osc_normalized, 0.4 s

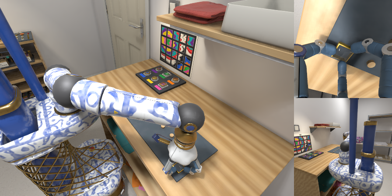R 303 -555 17, 0 0 -100, 100 0 0, 32, tips 0 -22 132, 22 11 134, -23 11 134. Base. Camera 66 -732 556, 42 66 -63, 84 -55 -2

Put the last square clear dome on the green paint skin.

[0.189, 0.271, 0.189, 0.000, 0.000, 0.000, 0.76, 0.000, 0.000, 0.000, 0.000, 0.000, 0.000, 0.000, 0.000, 0.000, 0.000, 0.000, 0.000]
